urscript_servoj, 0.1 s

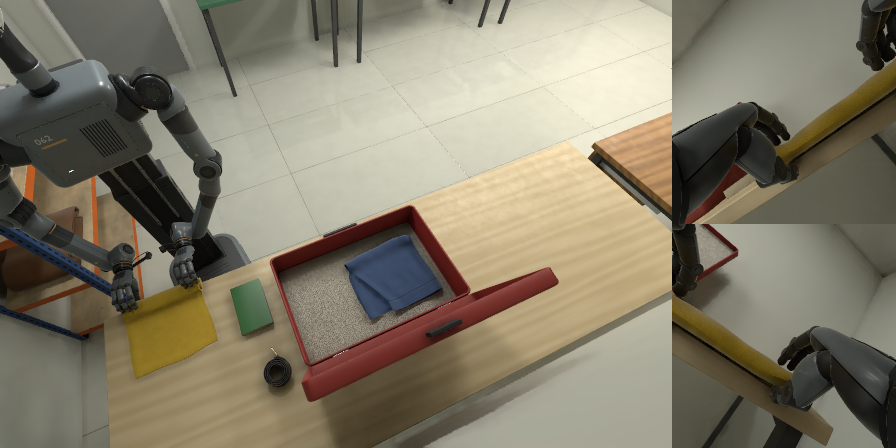R joints -18 27 -50 61 -117 -76 157, 320 -203 23, 82 -14 -56, 55 -10 83, 35, tips 17 23 123, 26 73 124, 6 76 124, -15 76 121. L joints 15 13 -105 49 -77 -88 146, 346 -9 18, 80 -13 -58, -57 10 -81, 39, tips 17 -21 123, 26 -75 125, 6 -78 125, -15 -74 121. Torso joints 849. Base. Camera 1069 229 1172, -46 26 -85, 54 84 -4
servoj([-0.3178, 0.4783, -0.8804, 1.0712, -2.0394, -1.3258, 2.7323]) # right
rq_move(163) # right
set_thumb([0.017, 0.023, 0.123]) # right
set_index([0.026, 0.073, 0.124]) # right
set_middle([0.006, 0.076, 0.124]) # right
set_ring([-0.015, 0.076, 0.121]) # right
servoj([0.2625, 0.2327, -1.8308, 0.8588, -1.3439, -1.5334, 2.5515]) # left
rq_move(151) # left
set_thumb([0.017, -0.021, 0.123]) # left
set_index([0.026, -0.075, 0.125]) # left
set_middle([0.006, -0.078, 0.125]) # left
set_ring([-0.015, -0.074, 0.121]) # left
set_torso([0.849])
set_base([0.000, 0.000, 0.0000])

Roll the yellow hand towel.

rq_move(152) # right
set_thumb([0.016, 0.020, 0.124]) # right
set_index([0.026, 0.073, 0.125]) # right
set_middle([0.006, 0.074, 0.125]) # right
set_ring([-0.015, 0.073, 0.121]) # right
servoj([0.2637, 0.2348, -1.8303, 0.8601, -1.3438, -1.5325, 2.5523]) # left
set_thumb([0.017, -0.020, 0.123]) # left
set_index([0.026, -0.073, 0.125]) # left
set_middle([0.006, -0.075, 0.125]) # left
set_ring([-0.015, -0.073, 0.121]) # left
set_base([0.000, 0.000, -0.0004])
